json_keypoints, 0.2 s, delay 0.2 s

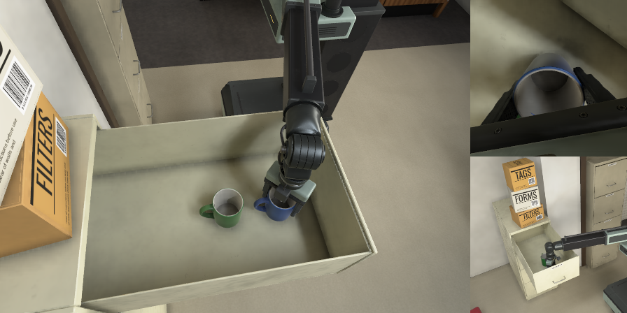R 274 798 48, 1 0 -100, -70 71 -1, 79. Camera 483 1082 791, -13 -51 -85, -98 17 5
{"arm": {"points": [272.9, 798.2, 168.5, 308.5, 762.8, 48.8, 238.7, 833.0, 48.2]}}

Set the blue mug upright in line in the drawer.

{"arm": {"points": [272.8, 798.2, 167.3, 319.3, 751.8, 47.7, 227.7, 844.1, 46.9]}}
